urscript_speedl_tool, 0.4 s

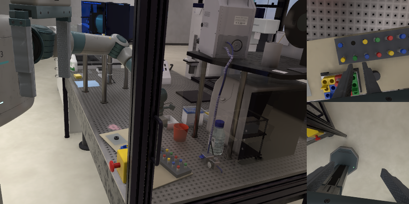R -195 151 505, 0 100 0, -14 0 -99, 128. L 49 652 1177, 0 100 0, 57 0 -82, 25. Base. Camera 1597, 2 34 94, 100 -7 0

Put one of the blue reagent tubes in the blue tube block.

speedl(in_tool([-0.002, 0.001, 0.000, 0.00, 0.00, 0.00]), a=5) # right
rq_move(0) # right
speedl(in_tool([0.022, 0.035, 0.047, 0.00, 0.00, 0.00]), a=5) # left
rq_move(204) # left
set_base([0.000, 0.000, 0.000])
